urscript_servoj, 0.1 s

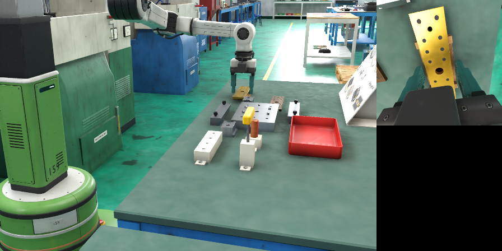R joints -97 76 95 95 -75 -87 89, 654 336 27, 0 0 -100, -100 -3 0, 60. Torso joints 393. Base. Camera 911 -1238 398, -28 91 -31, 96 29 -1
servoj([-1.6856, 1.3253, 1.6551, 1.6585, -1.3164, -1.5126, 1.5545])
rq_move(92)
set_torso([0.393])
set_base([0.000, 0.000, 0.0000])

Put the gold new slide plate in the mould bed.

servoj([-1.6854, 1.3263, 1.6538, 1.6590, -1.3174, -1.5137, 1.5544])
rq_move(201)
set_base([0.000, 0.000, -0.0001])
